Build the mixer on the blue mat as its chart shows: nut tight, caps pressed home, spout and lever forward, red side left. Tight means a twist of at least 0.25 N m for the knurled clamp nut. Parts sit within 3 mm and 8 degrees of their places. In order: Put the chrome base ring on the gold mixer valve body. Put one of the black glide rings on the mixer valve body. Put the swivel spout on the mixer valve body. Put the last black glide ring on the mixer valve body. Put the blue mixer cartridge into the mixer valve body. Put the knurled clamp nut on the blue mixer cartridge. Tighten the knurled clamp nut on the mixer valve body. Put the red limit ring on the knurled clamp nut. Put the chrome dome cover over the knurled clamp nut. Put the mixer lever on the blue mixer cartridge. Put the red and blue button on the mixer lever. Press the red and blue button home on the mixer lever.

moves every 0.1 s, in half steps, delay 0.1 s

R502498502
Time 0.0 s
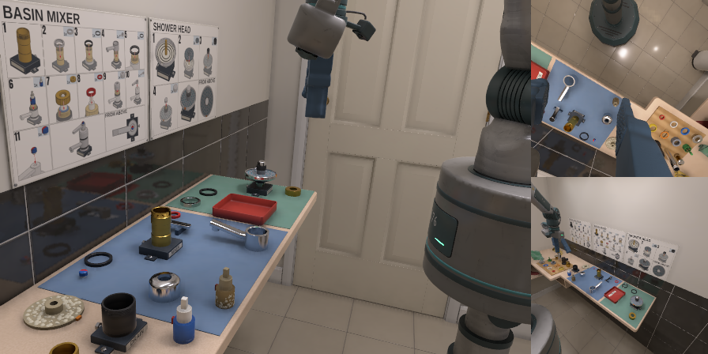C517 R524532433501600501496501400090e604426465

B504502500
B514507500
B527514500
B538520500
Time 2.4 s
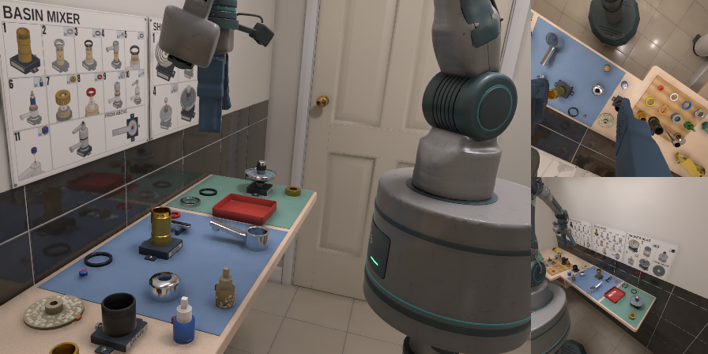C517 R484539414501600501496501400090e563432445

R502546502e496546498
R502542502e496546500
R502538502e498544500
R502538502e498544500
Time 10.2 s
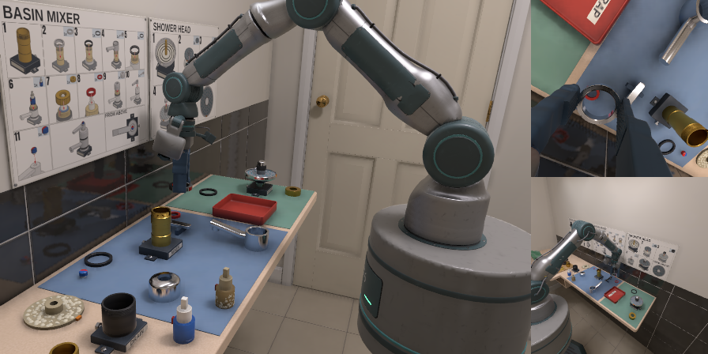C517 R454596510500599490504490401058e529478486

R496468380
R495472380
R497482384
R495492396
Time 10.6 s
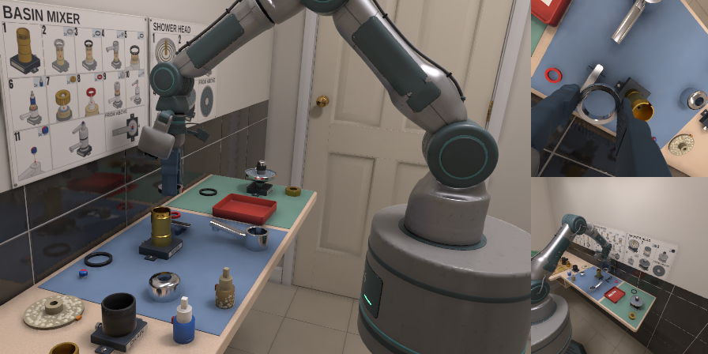C517 R453591488501599490504490401058e531474476

R497504424
R499512454
R502510480
hold
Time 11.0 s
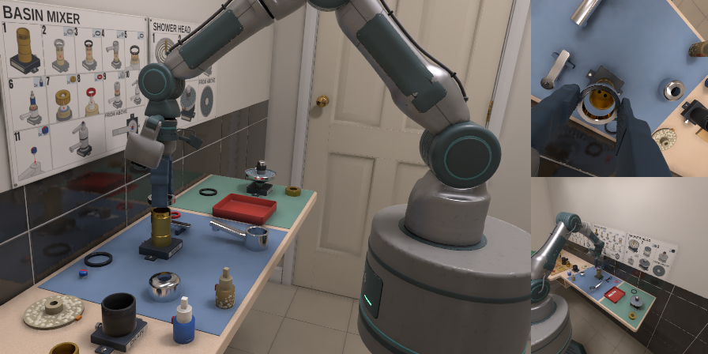C517 R452592471501599490504490401058e530473469

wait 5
R502496500
hold
hold
hold
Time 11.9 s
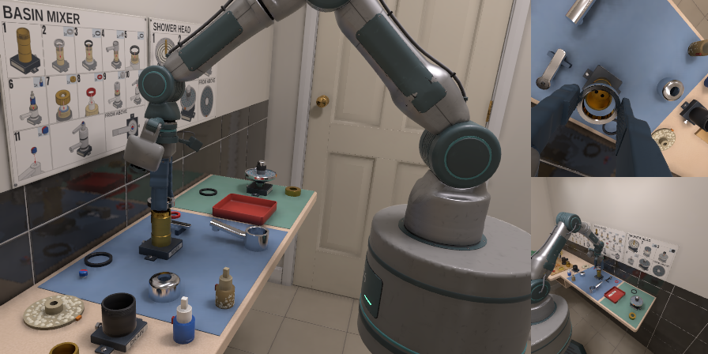C517 R452592470501599489504489401058e530473468

R502498500
R502502500502500500500
R502506502
R502508502
R502508502
R502506502
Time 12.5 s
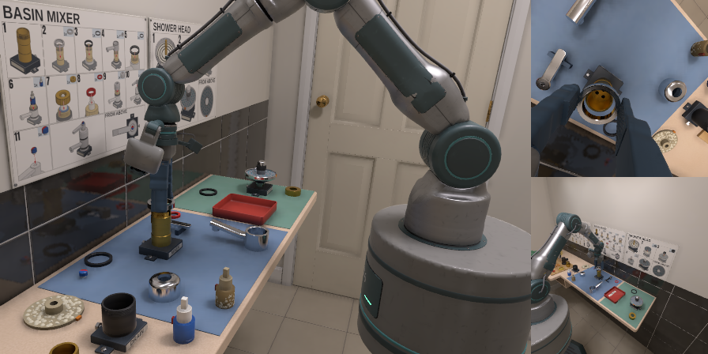C517 R452594471501600490504490401058e529474468

R502506502
R500506502
R500508500
R502506500
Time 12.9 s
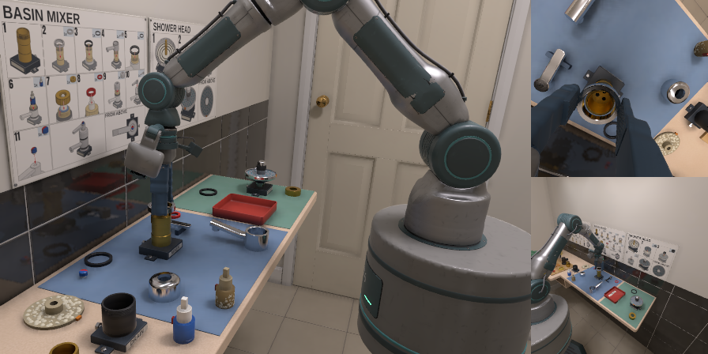C517 R452596471501599490504490401058e528475469

R502506498
R502506500
R502506500
hold
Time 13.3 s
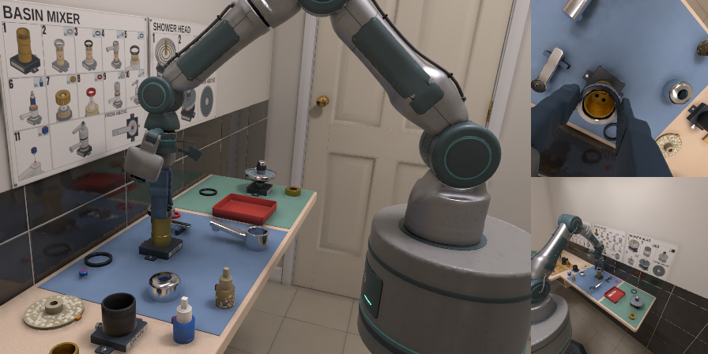C517 R452598471501600490504490401058e527476469

hold
hold
R502518498
R502540500
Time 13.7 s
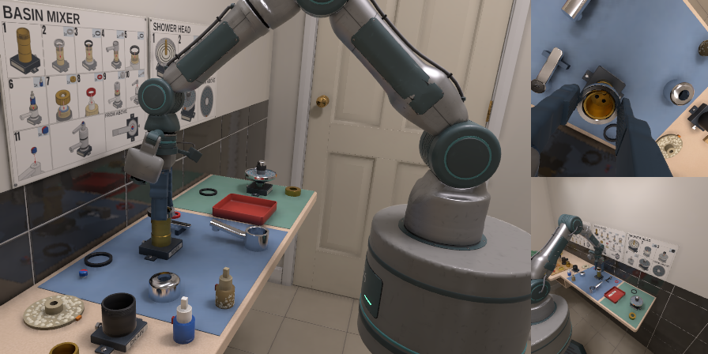C517 R452600471501599490504490401058e526477469

R502556500
R502556500
R502552500
R502544500
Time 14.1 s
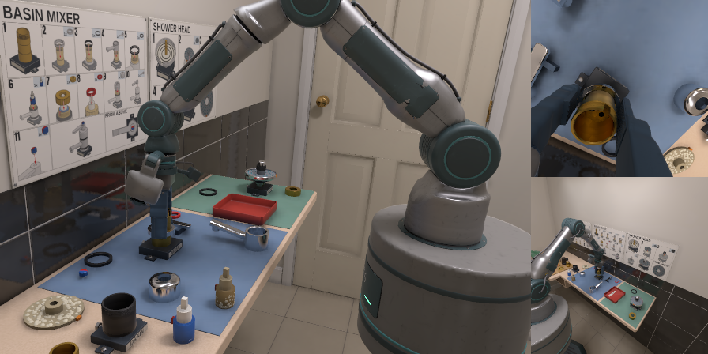C517 R452612471501599490504490401058e521483470

R502530500
R502516500
hold
hold
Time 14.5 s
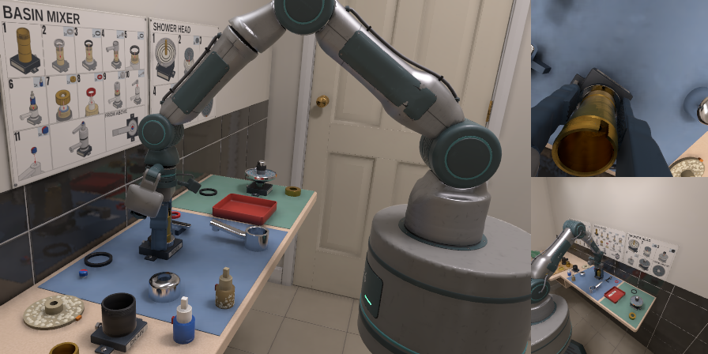C517 R452616471501600491504491400058e520485469

R502502500
R502502500498498500510
R502500500
hold
hold
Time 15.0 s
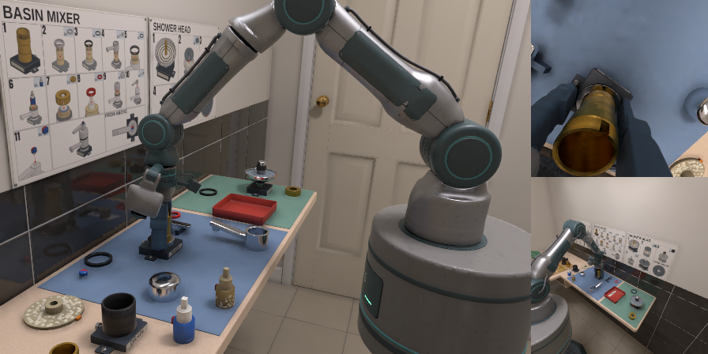C517 R452616471501600491505491401068e520485469

hold
R502496496
R502488494
R502466494
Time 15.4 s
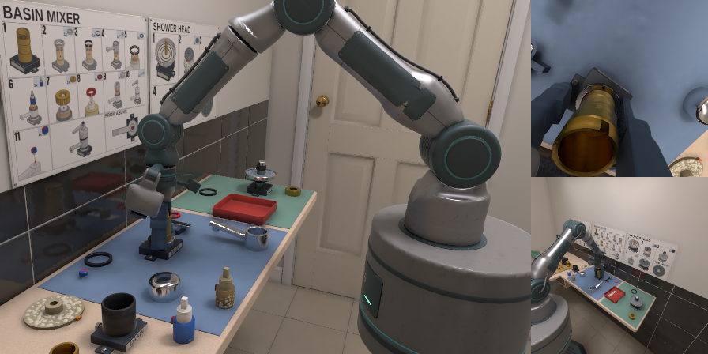C517 R452615471501600490505490401068e520485469

R502442498
R502416498
R504404502
R506408518
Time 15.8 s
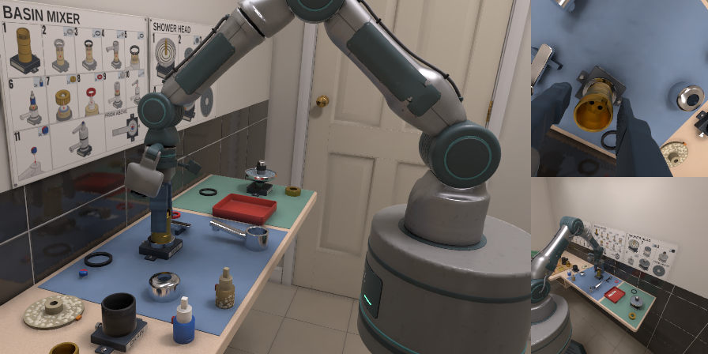C517 R452600470500600490505490401068e527476468

R507426540498500500500
R508446570498502502500
R512462596498502504500
R514474612500500506500
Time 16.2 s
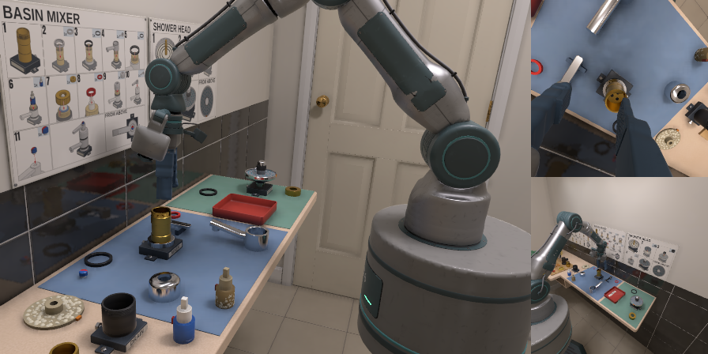C517 R453588481499599489504490401068e532472472

R517486618500500504500
R517496618500500504500
R515504618500500506497
R515508616
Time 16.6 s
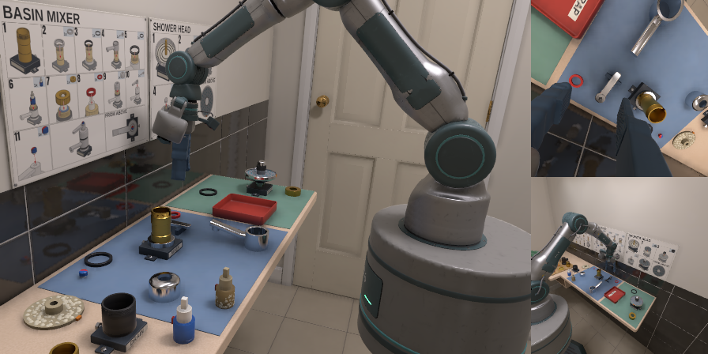C517 R456587509495599488505488401068e536472487

R515510616502502504500
R515514616502502506500
R518520614500502506500
R516522614500500506500
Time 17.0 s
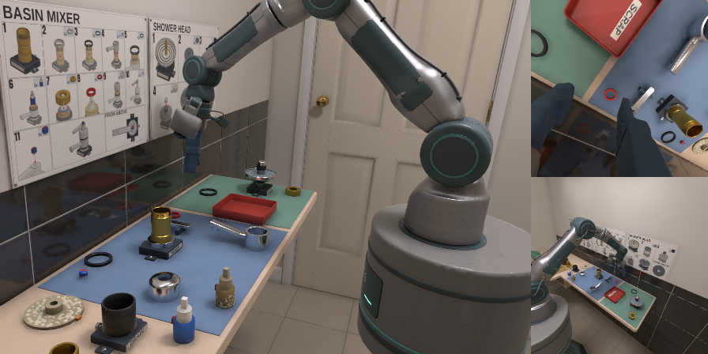C517 R459589532491599488505488401065e536476496

R515526612502500506500
R515532610502502506500
R514538608
R515544598502500504500
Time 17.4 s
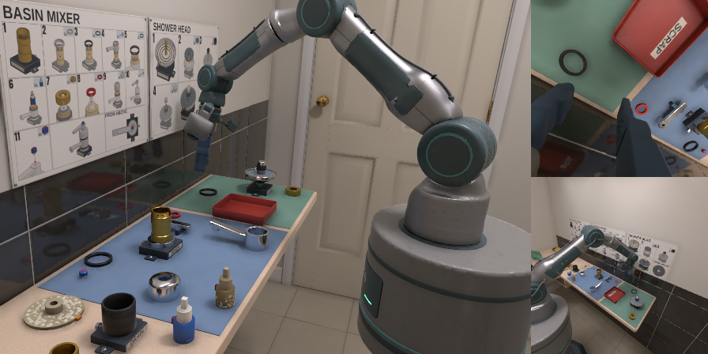C517 R462597559487598487504487401065e535488514

R511546582502500504500
R508542552
R504536526502500502500
R502520508
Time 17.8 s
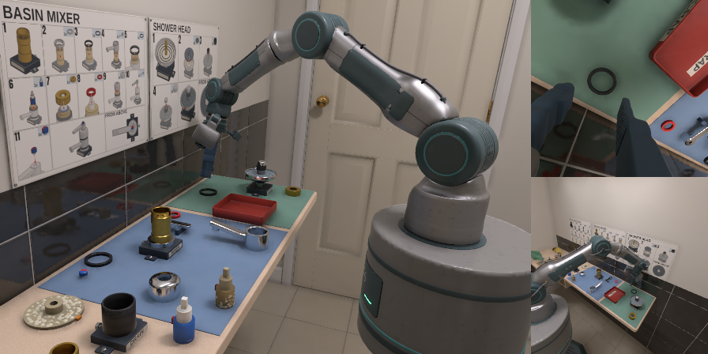C517 R464607571486598487505487401065e535498522

R502504502
hold
hold
hold
hold
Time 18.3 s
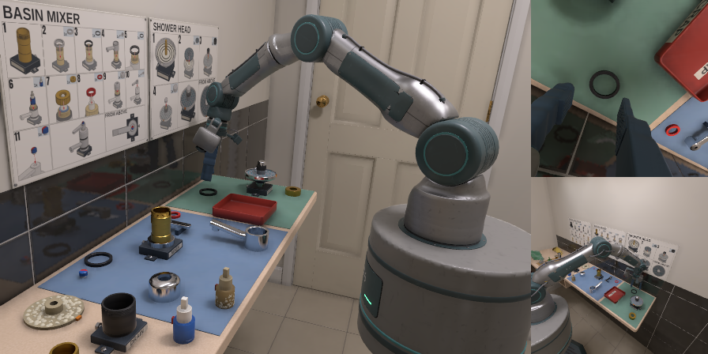C517 R464608572485598487505488401065e535499522

R502496496
hold
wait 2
R500510496
R500526494
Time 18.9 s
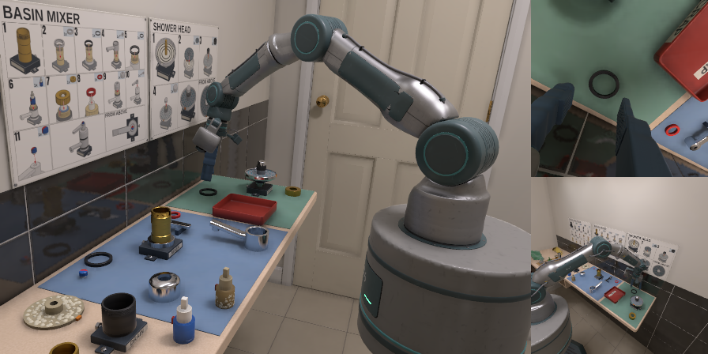C517 R464608572485598487505488401065e534499522

R502538494
R502540494500502502500
R502532496
R502524496
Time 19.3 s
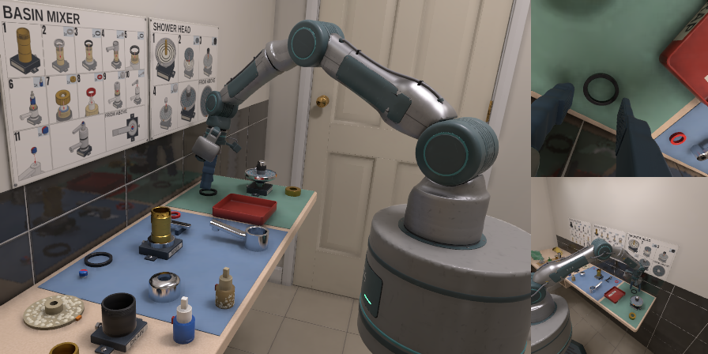C517 R464617571485598487504488401065e533503523

R502514498
R502508498500500500497
R502506500
R502506502
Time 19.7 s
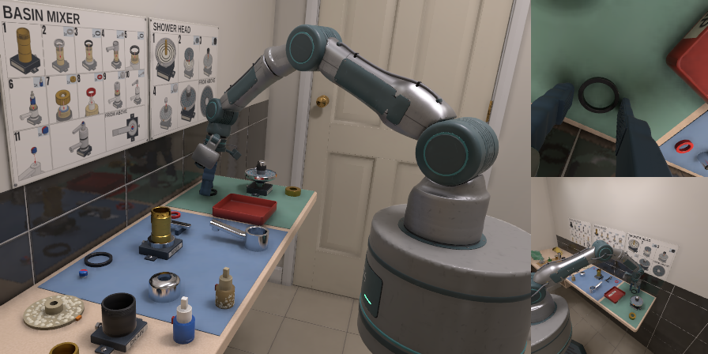C517 R464620571485598487504488401065e532505524

R502504502500500500495
R502504502498500500493
R502504502
R502504500
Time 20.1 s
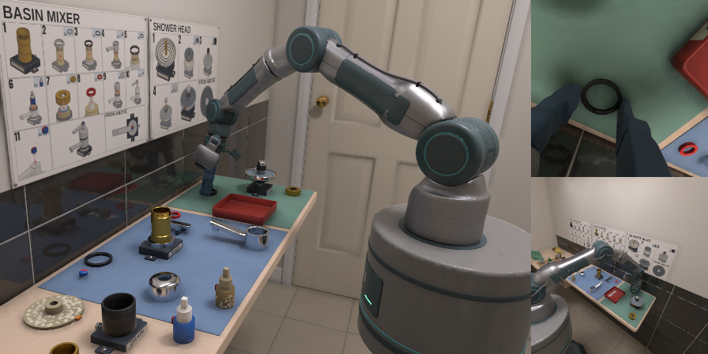C517 R464620573485598489504489401056e532505525

R502504500496498500495
hold
hold
R502504498498500500500
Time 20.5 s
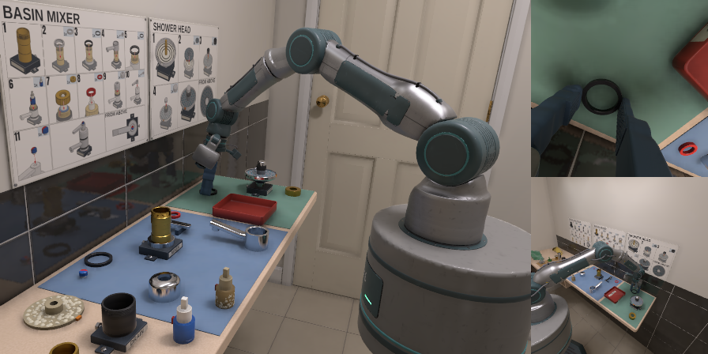C517 R464620573485598488505489401055e532506525

hold
hold
R502494496
R502482494
R500464486
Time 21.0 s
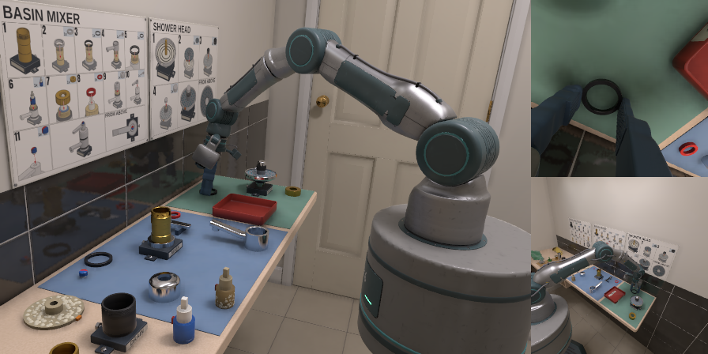C517 R464620573485598487505488401055e532505525

R498448468
R493442438
R491442414
R489446396
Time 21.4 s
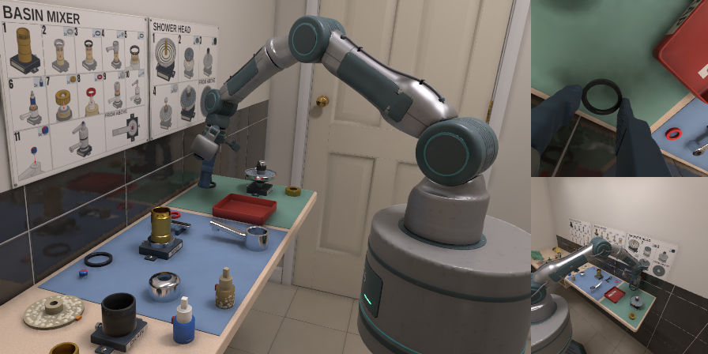C517 R462610564485598487504488401055e534494517

R487452390
R485458386
R487462386
R487464384
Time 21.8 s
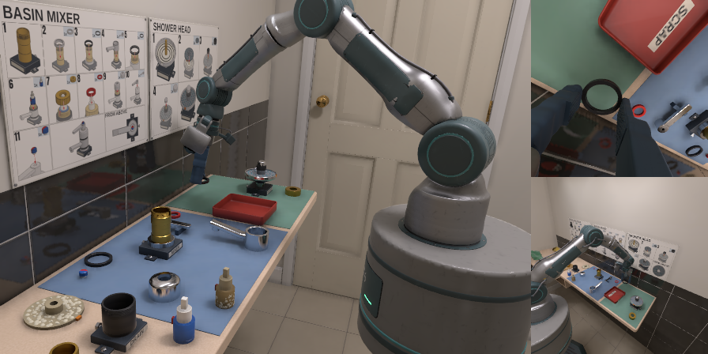C517 R460602544485598488504488401055e534484506

R487466382
R485470382500500500500
R485472382
R485474382
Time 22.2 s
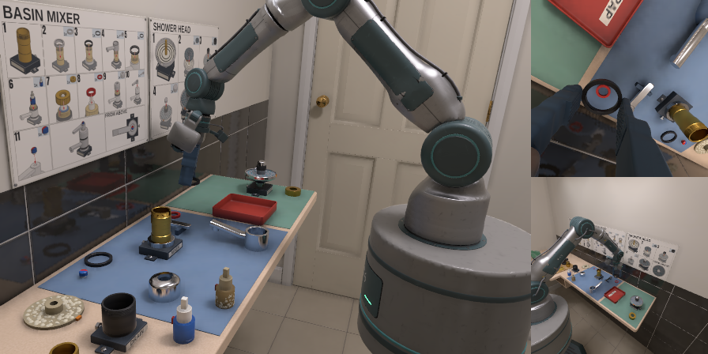C517 R456595519485598488504489401055e535475493

R487478382
R487482380
R487484382
R487490388500498502500
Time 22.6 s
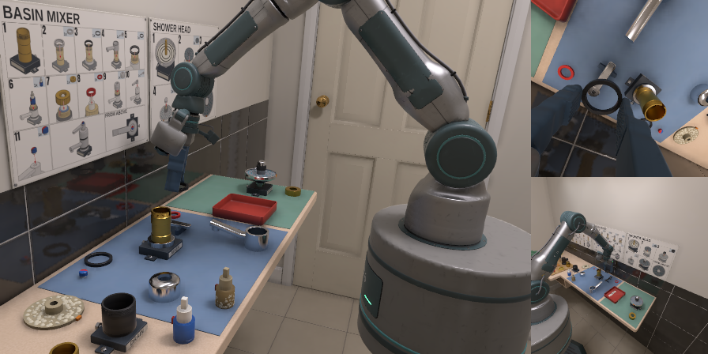C517 R452590491485598489504489401055e536469477

R489498400
R492508426
R494514456
R498510480
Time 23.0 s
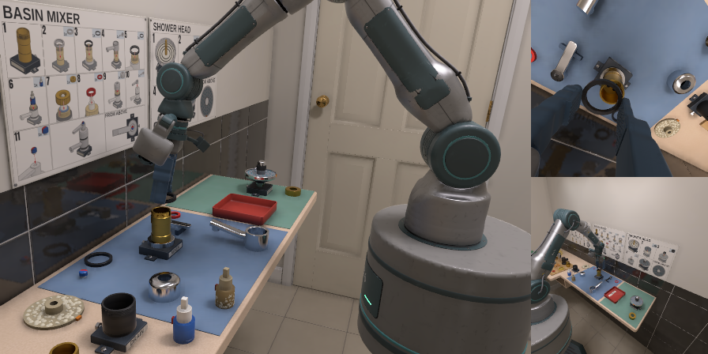C517 R450591473485598489505490401055e534469469

hold
hold
hold
hold
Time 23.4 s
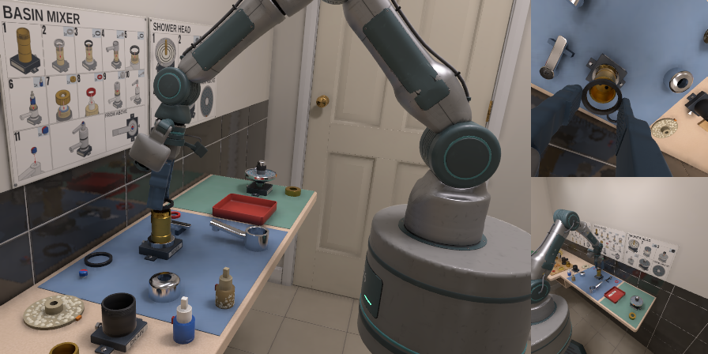C517 R449592471485598489505489401055e534470469

hold
R502498502
hold
hold
R502498500
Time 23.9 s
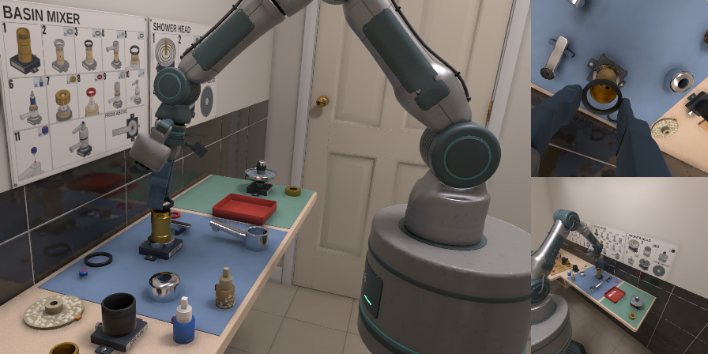C517 R449592472485598489505489401055e534470469

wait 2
R502500500
R502504500
R502508500
R504508500
R504508498
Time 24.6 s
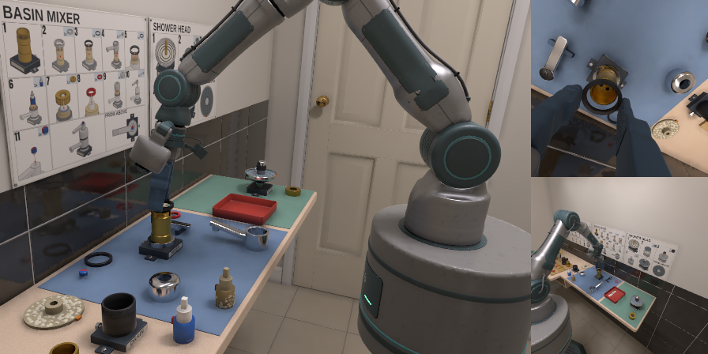C517 R449594472485598489505489401055e533470469

R502508498
R502510498
R502508500
R502506500
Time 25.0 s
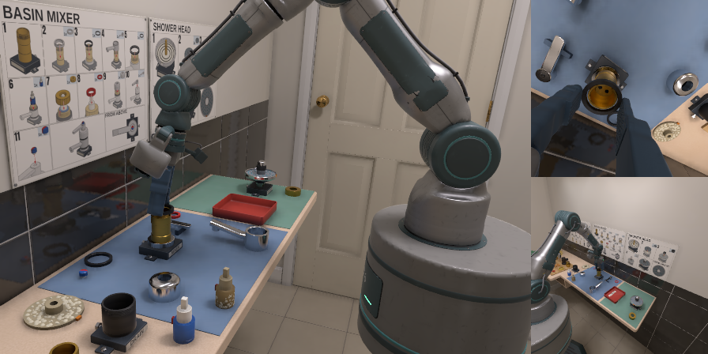C517 R450596471485598489505489401055e532471469

hold
hold
hold
R502514500
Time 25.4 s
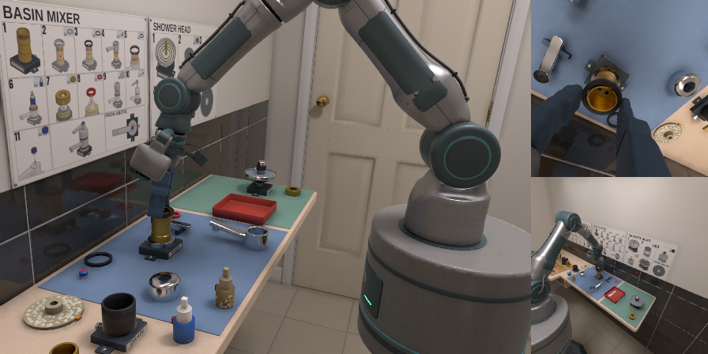C517 R449597472485598489505489401055e532472469

R502534500
R502548500
R502548500
R502544500
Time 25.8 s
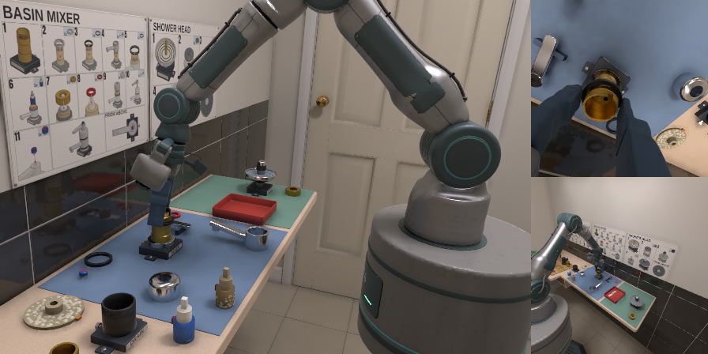C517 R450605472485598489505489401055e527476470

R502538500
R502526500
R502514500
hold
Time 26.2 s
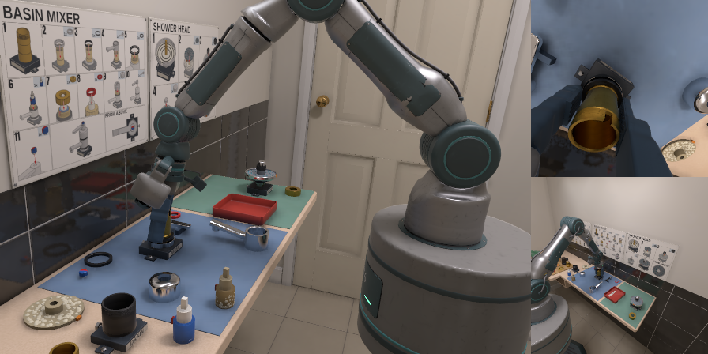C517 R449612471485598489505490401055e524479470

hold
R502498500500500500500
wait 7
R502498500500500500511
hold
hold
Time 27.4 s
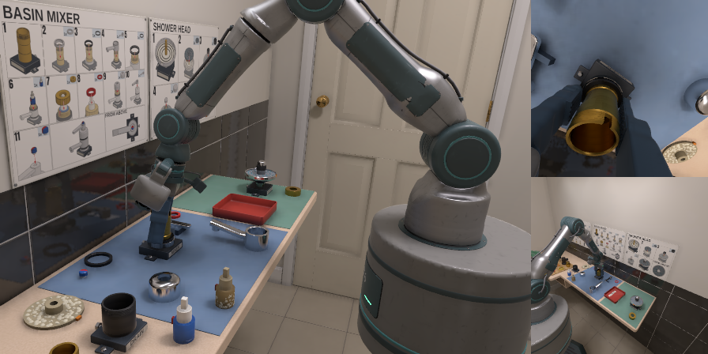C517 R449612471485598489505490401055e524479470

hold
hold
hold
R502496500
R502494496
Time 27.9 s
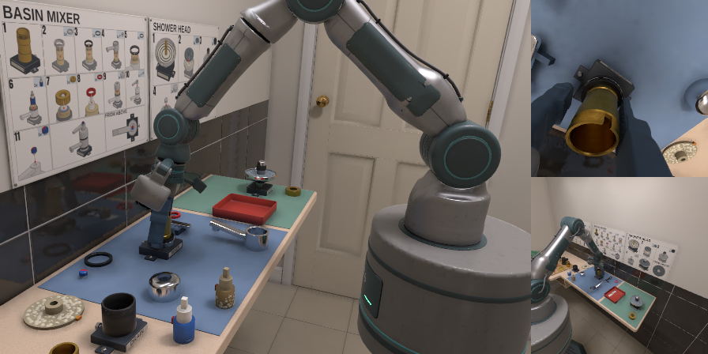C517 R450612471485598489505490401066e524479470

R502486494
R502464496
R502442498
R506426500
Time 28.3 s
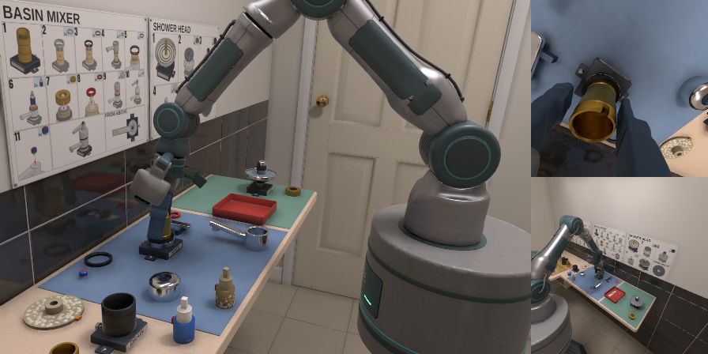C517 R449606471485598489505490401066e528476469

R514424502500500498500
R540438508502496496500
R568456514504492494500
R596470521506488492500
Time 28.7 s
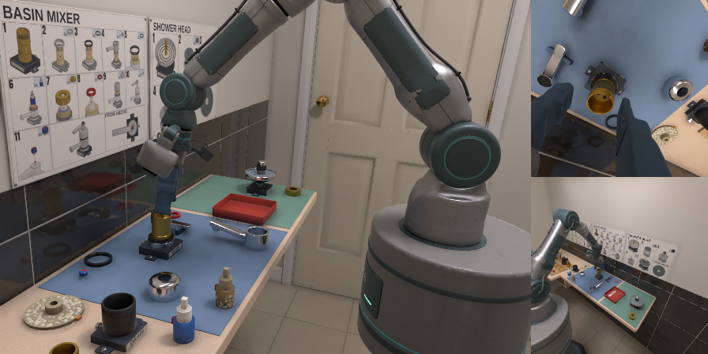C517 R457593472487599490507491401066e538467469

R613480526506486492500
R621492526507486490500
R622502526507486491500
R622512525509486491500
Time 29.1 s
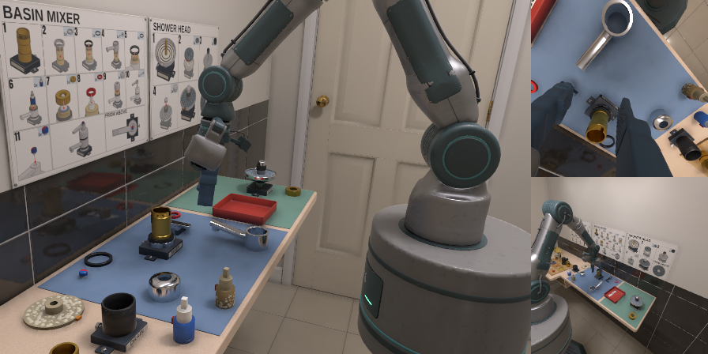C517 R482591478493600494517495402066e551458470

R617522526509488491500
R607534524508488491500
R590544519506490491500
R559546512506494493500
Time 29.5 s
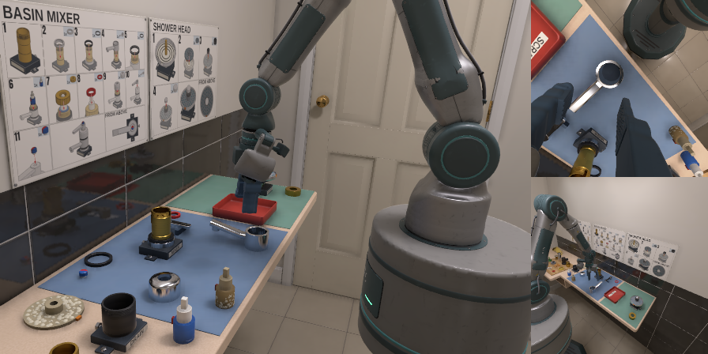C517 R502596482498600498525499403066e558455470

R530538506
R510522501
hold
hold
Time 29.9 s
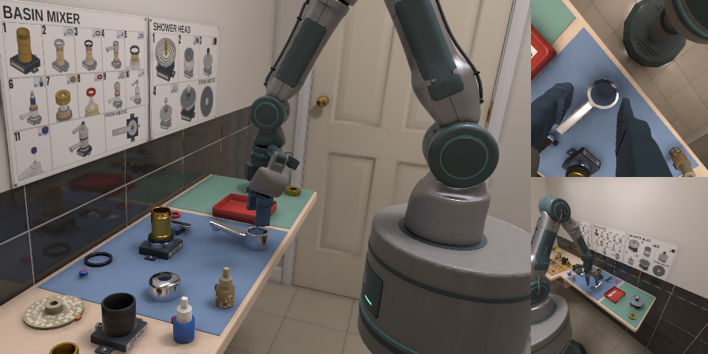C517 R507603483500600500527500404066e554456472

R502498499
R502512499
R501530498
R501544496
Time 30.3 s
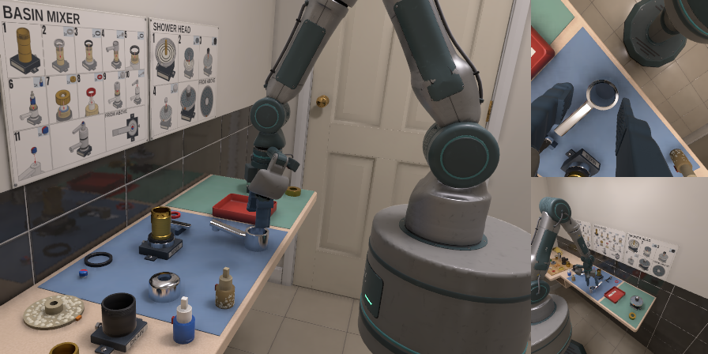C517 R508606483500600500526500404066e551458473

R501546498
R502538499
R502526501500500500495
R501514502
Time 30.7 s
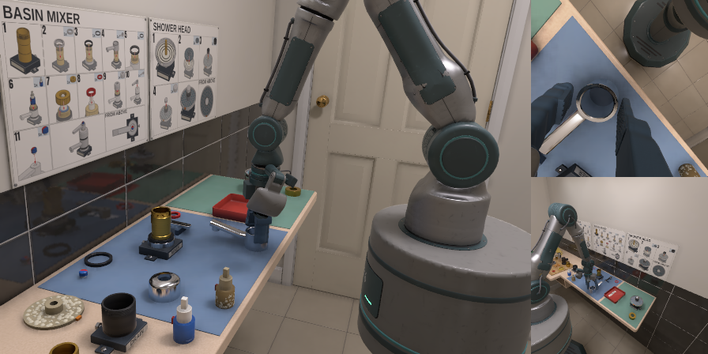C517 R507615483501600500526500404066e544463474

R500506506
hold
R501498502
hold
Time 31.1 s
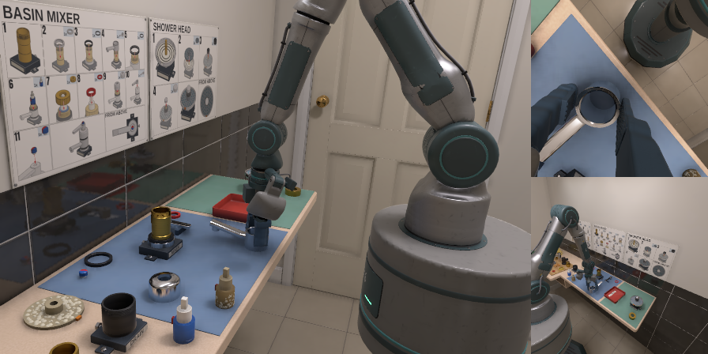C517 R507616484500600500526500404061e543464475

R500498500499500502483
hold
hold
hold
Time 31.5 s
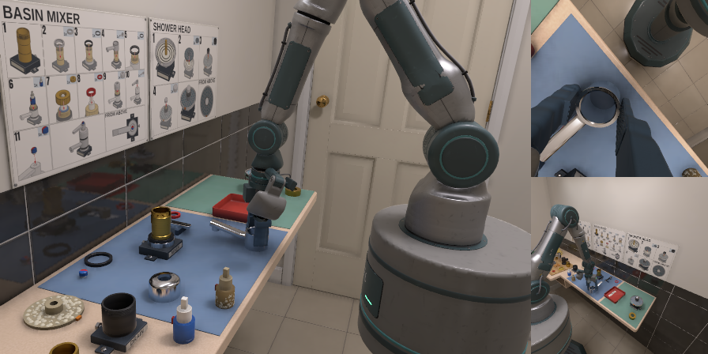C517 R507616484500600500526500404057e543464475

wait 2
R502488501
R500476500502502501500
R496462499502510501500
R488452499500522500500
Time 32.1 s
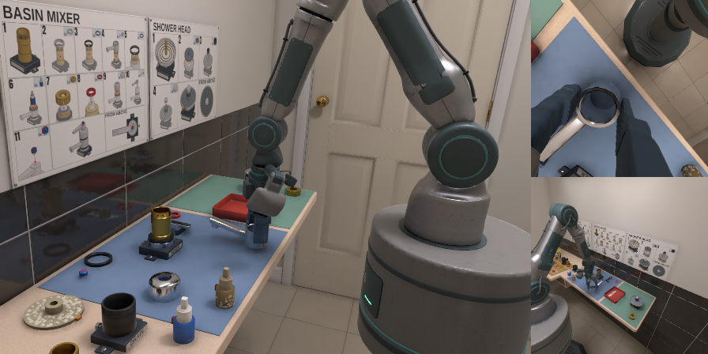C517 R507613484500600500525500403057e545462475

R475446500500544500500
R461446501500562500500
R454452500500572500500
R452458500500576502500
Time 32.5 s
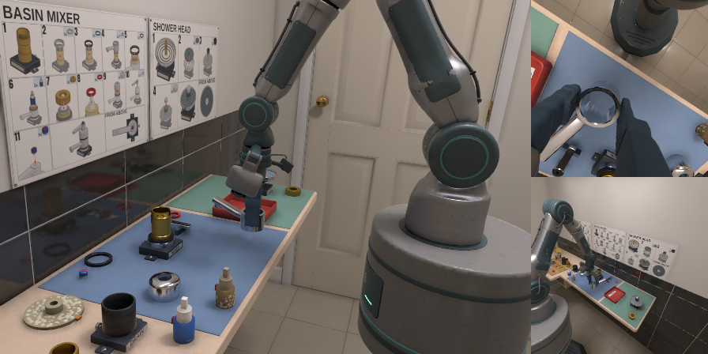C517 R500603484501600500489500401057e551459473

R451464499500578502500
R451466500501578502500
R451470501501580502500
R448472500500580500500
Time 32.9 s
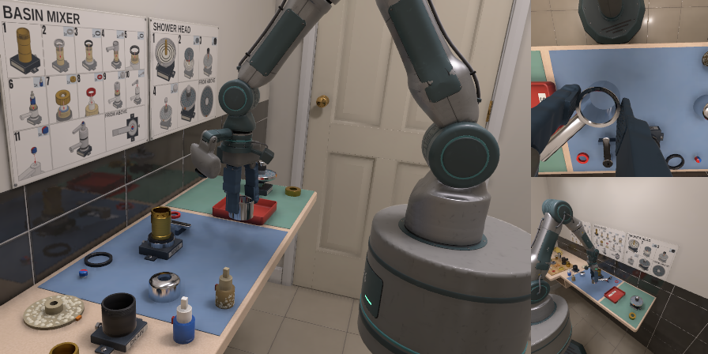C517 R488595485500600500430500428057e550459471

R449472499499580501500
R449474501500580503500
R452476501502582501500
R449478499500582500500
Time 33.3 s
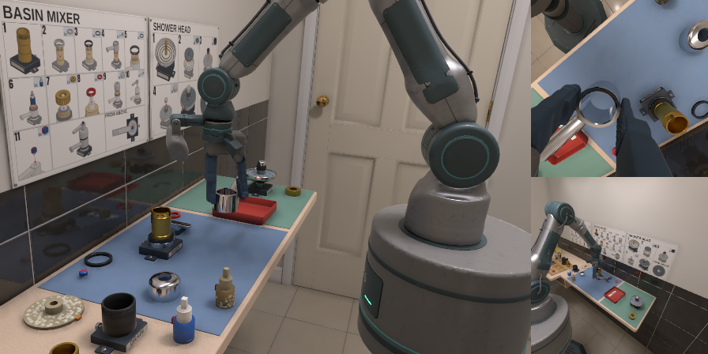C517 R478591485500600500404500473057e547460471

R449478500500580500500
R450480502500580500500
R450482502500582502500
R450486499501582502500
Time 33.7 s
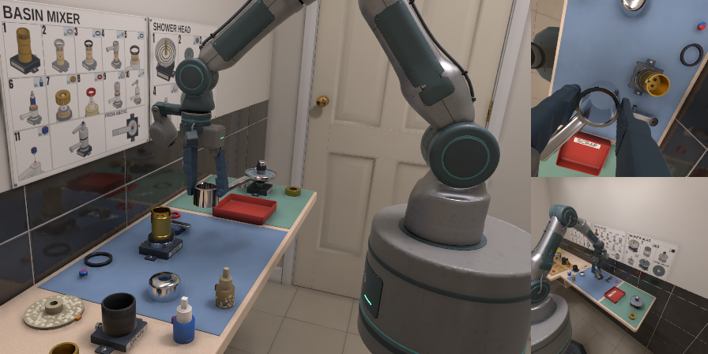C517 R467587485500600500406500533057e542464472

R450488500500582500500
R451490501500582500500
R452494500500578500500
R459500500500568500500
